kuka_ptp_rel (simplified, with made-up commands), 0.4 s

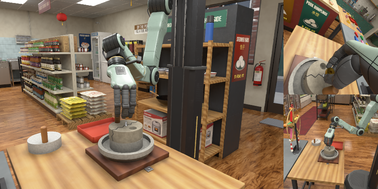R joints -36 16 107 25 -94 -36, 451 387 166, 0 0 -100, 17 98 0, 18, tips 20 37 148, 27 73 150, 4 75 150, -16 68 145. Torso joints 760. Camera 712 1005 371, -45 -87 -21, -89 46 0

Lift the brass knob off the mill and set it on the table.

PTP_REL {A1 -8.09, A2 1.64, A3 -5.63, A4 -9.92, A5 9.70, A6 14.27}
GRIP(3.8)
